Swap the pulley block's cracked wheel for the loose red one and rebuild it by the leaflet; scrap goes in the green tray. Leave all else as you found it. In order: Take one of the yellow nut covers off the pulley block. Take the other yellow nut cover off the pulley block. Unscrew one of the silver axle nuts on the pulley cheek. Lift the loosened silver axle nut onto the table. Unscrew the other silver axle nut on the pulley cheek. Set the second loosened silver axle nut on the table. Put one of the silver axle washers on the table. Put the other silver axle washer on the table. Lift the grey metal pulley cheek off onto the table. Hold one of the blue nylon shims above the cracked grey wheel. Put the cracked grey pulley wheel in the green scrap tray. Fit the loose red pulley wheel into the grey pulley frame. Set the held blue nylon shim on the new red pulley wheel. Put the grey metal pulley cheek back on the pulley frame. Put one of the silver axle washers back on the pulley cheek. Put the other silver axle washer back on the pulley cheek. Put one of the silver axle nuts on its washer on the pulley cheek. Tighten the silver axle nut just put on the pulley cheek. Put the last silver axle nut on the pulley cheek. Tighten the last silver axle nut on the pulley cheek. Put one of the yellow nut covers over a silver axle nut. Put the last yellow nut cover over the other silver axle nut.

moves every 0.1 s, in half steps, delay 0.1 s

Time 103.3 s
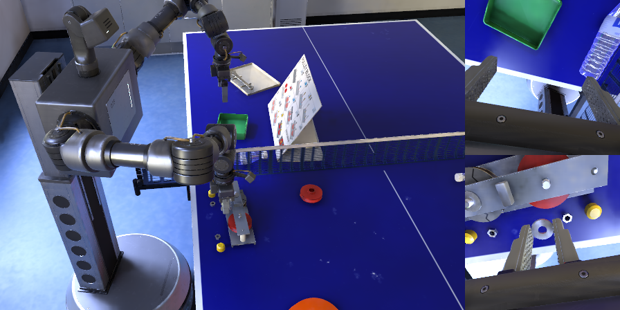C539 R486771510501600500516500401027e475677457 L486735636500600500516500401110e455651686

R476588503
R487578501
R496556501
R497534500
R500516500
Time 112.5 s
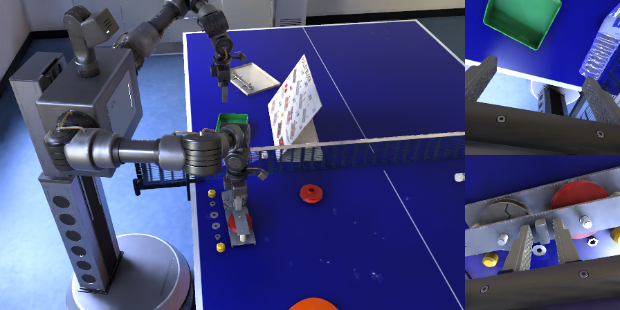C539 R500775520500600500515500401028e478678471 L486735636499600500516500401110e455651686

hold
hold
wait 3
R500492500
R500480500
R500462500
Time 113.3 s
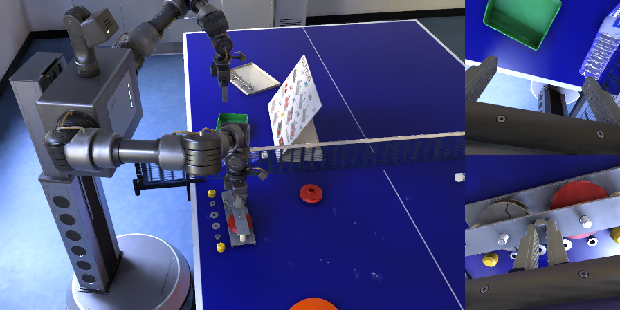C539 R500775520500600500515500401012e478678471 L486735636499600500516500401110e455651686

R504452502
R529458506
R558478510
R573510512
R570538512
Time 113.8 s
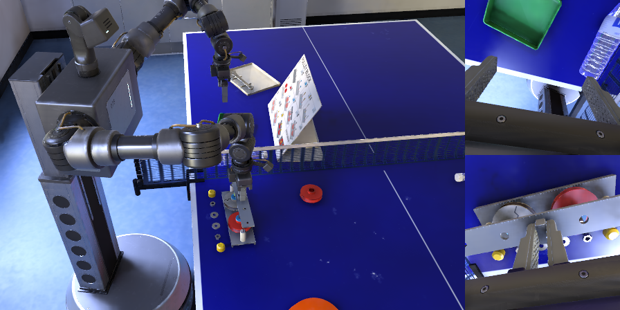C539 R508767522500600500515500401012e479674475 L486734636500600500516500401110e455651686

R556560509
R539570505
R521572503
R508564500
R501548501
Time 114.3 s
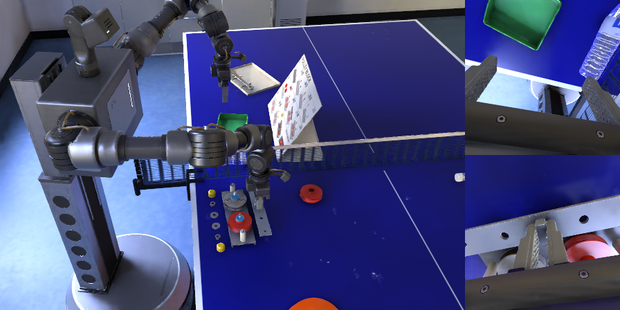C539 R519783523500600500515500401012e480687485 L486735636499600500516500401110e455651686

R500530500
R500512500
R497506500500500500516
hold
hold
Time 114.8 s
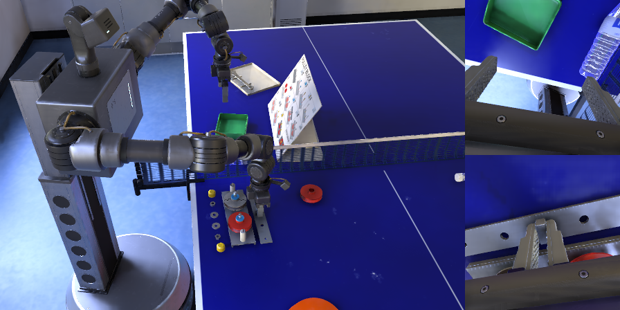C539 R519789523500600500515500401017e480690486 L486735636499600500516500401110e455651686

hold
hold
R500500500
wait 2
R500494500
R500486500
R500472500
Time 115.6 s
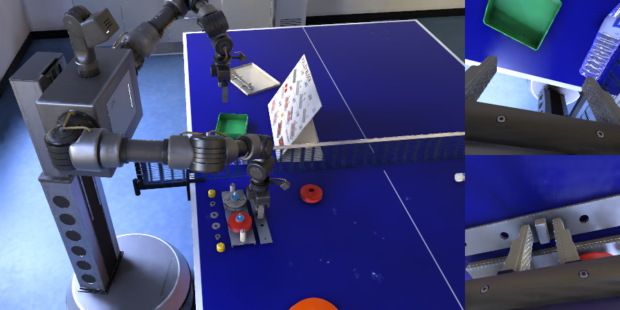C539 R519788523500600500515500401028e480689486 L486735636499600500516500401110e455651686

R497458500500500500510e503464492
R496436501e499448490
R490418504e497434484
R472412511e494434478
R452418522
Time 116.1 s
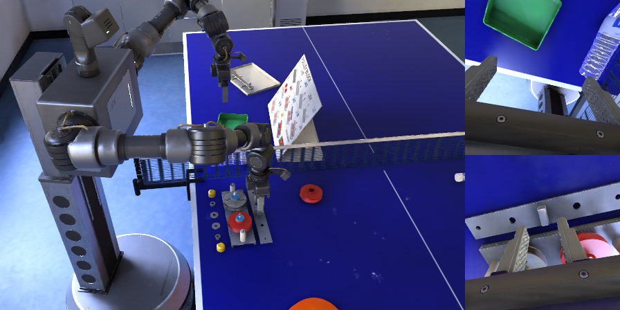C539 R518776524500600500515500401038e480680483 L486735636499600500516500401110e455651686

R432444532
R417478537
R423508534
R443526527
R470528514
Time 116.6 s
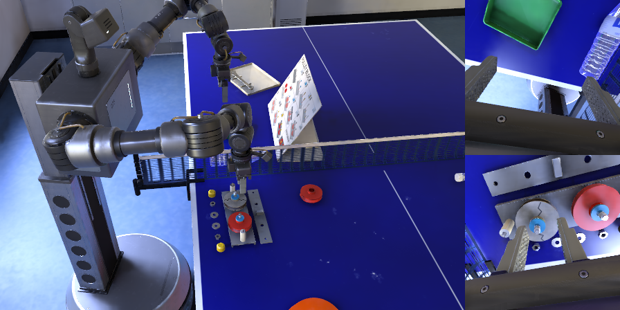C539 R502765531501600500515500401038e479672480 L486735636499600500516500401110e455651686

R487518506
R497508500
hold
R500500500
hold
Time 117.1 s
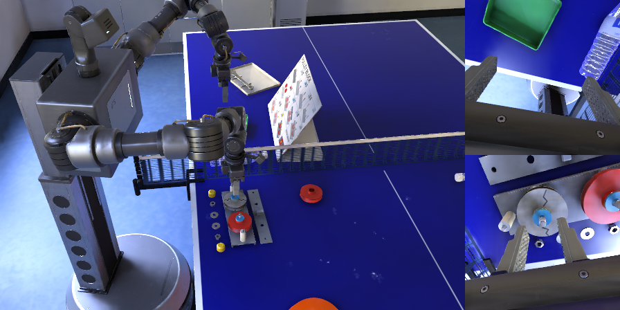C539 R498769533500600500515500401038e479675481 L486735636499600500516500401110e455651686

hold
R500524500
R500544500
R500546500
R500532500
R500516500
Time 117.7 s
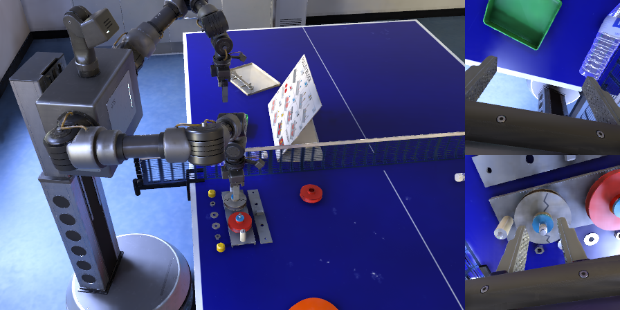C539 R498775533500600500515500401038e480680482 L486735636499600500516500401110e455651686

hold
hold
R499500499500498500480
hold
hold
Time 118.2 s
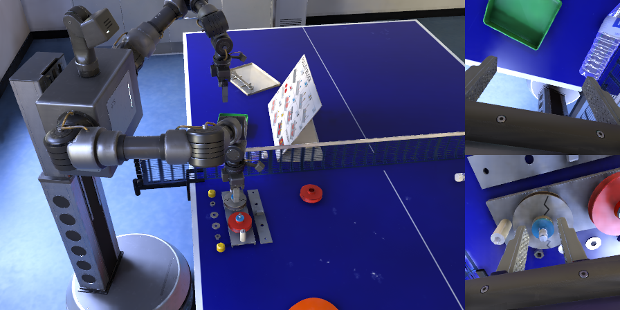C539 R498778533500600500516500401038e480681482 L486735636499600500516500401110e455651686

hold
hold
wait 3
R500490500 L501500480500500500460
R500480500 L504500456500500500460
R500462500 L510500427501500499460
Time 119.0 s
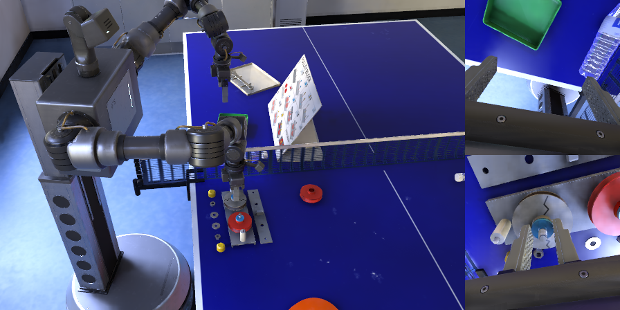C539 R498776533500600500516500401027e480680482 L486735634499600500516500401103e458650684

R499444499 L512500406501500499460
R496420487 L511500390500500500463e566472411
R490406474500500500500e483414472 L513502386e563474403
R483406454e475404455 L513504386e561482400
R474414438e469416436 L513506383e558490397
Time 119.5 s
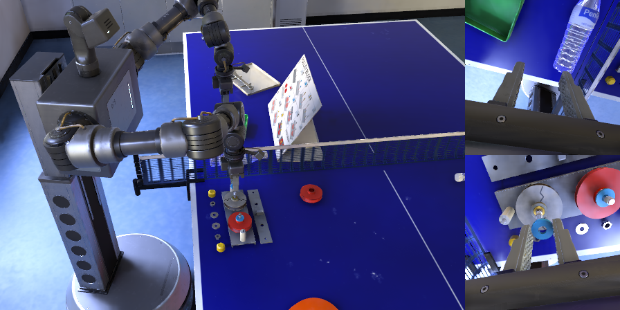C539 R497759530501600500516500401027e477663475 L490735609500600501516501401044e474644661

R467432422e467442419 L512508384e549496396
R465444410e464454409 L515510382e545498392
R463456402 L515512385e540504392
R460462399 L515514385e533508390
R460470399 L513520386e527516392
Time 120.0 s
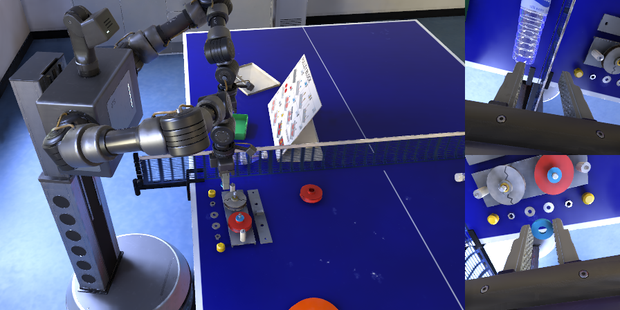C539 R490744512501600500516500401027e469653458 L492737583499600501516501401044e483644638

R460474399e440472409 L513524386e523520391
R459480397e434468414 L514530390e517526393
R459484397e429478416 L514536393e513532394
R459486397e427494413 L513546397e508540396
R459488397e422504414 L512556400
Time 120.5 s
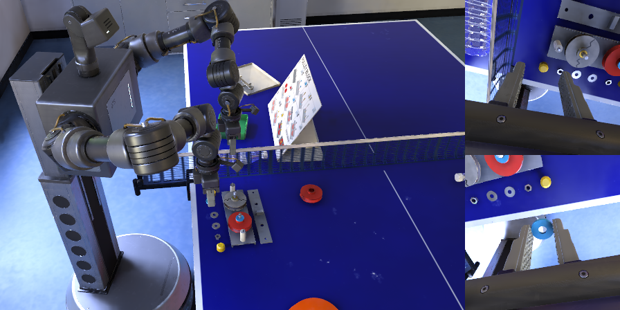C539 R479738486500600500516500401027e453646434 L495744555499600501516501401044e488649610

R459490397e421510418 L510570413
R459494397e416516422 L509582430
R463496402e417520429 L508582455
R464498409e421522439 L504574478
R470498428e434510457 L503548495
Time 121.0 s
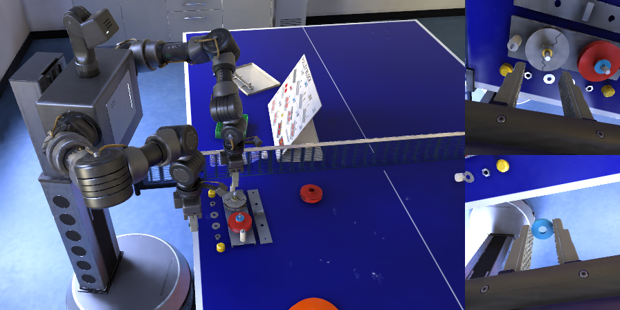C539 R469736460500600501516501401027e432650414 L497762534499600501516501401044e488664588

R477498448e450498475 L500526500
R489498472e474494489 L501508501
R496498490
hold
hold
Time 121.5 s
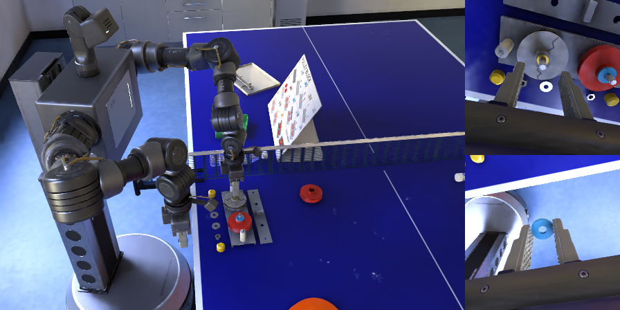C539 R464736448500600500516500401027e421651407 L498769533500600500516500401044e489669586

hold
L501514501
L504530502
L503544500
L500546500
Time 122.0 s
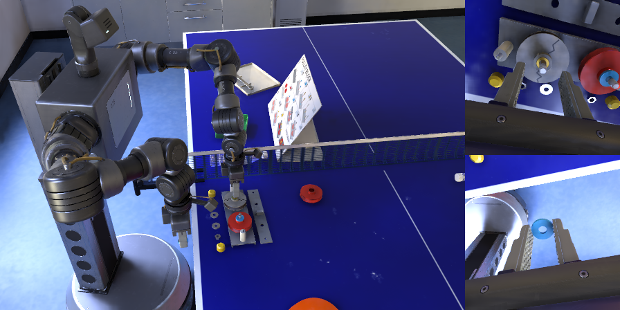C539 R464736448500600500516500401027e421651407 L498773533500600500516500401044e489673585

L500536500
L499522501
L500510500
hold
L500500500
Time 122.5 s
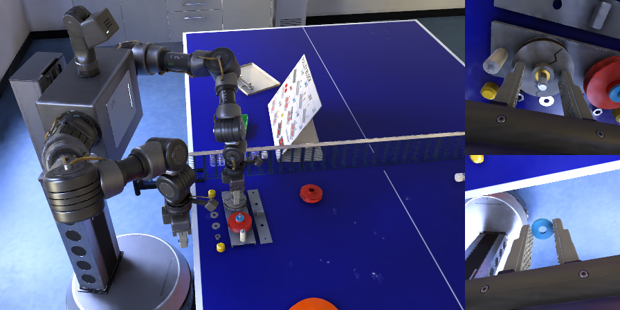C539 R464736448500600500516500401027e421651407 L498779533500600500516500401044e489677585

hold
L500500500499500499460
L500500500499500499460
L499500501500500500460
L499500501500500500460
L500500500500500500472
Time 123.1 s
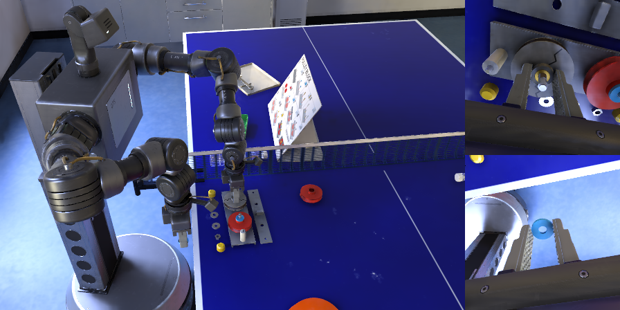C539 R464736448500600500516500401027e421651407 L498779533500600500516500401027e490677585

hold
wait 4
L500490500
L500480500
L500464500
L499450501
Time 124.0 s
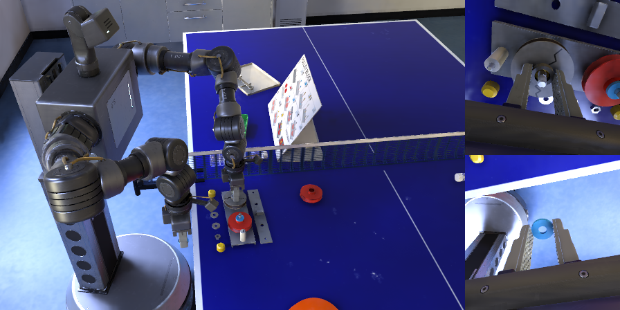C539 R464736448500600500516500401027e421651407 L498776533500600500516500401027e489675586

L500428500
L500412506
L500408524e493428531
L497412548
L497426575
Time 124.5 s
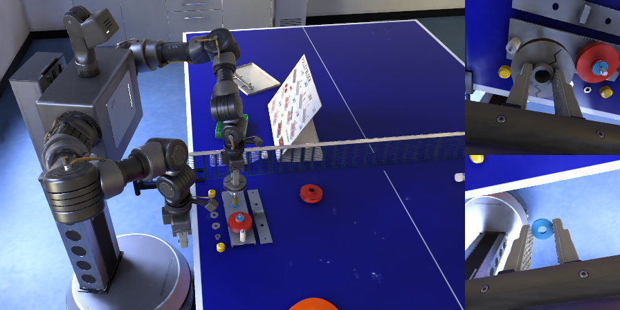C539 R464736448500600500516500401027e421651407 L498757536501600500516500401027e488663590

L496446595
L496466609
L496478612
L495486614e493480606
L495490614e487482606
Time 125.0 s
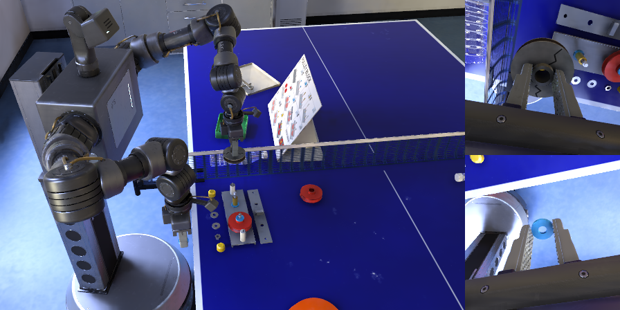C539 R464736448500600500516500401027e421651407 L498746564501600499516499401027e489651619

L495496614e485490605
L495500614e480496607
L495506614
L494508616
L495510614
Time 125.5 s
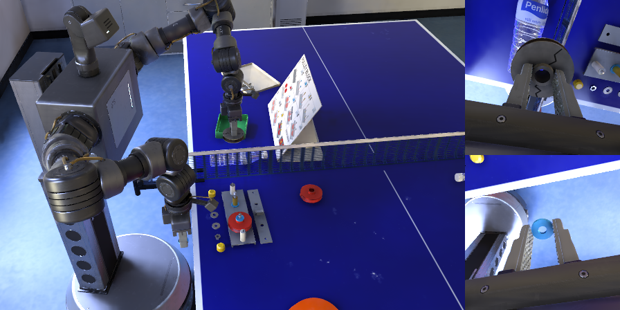C539 R464736448500600500516500401027e421651407 L497746590500600499516499401027e485650641

L494512613
L496516612e457516593
L497520613e451518589
L496524612e449522587
L496528612
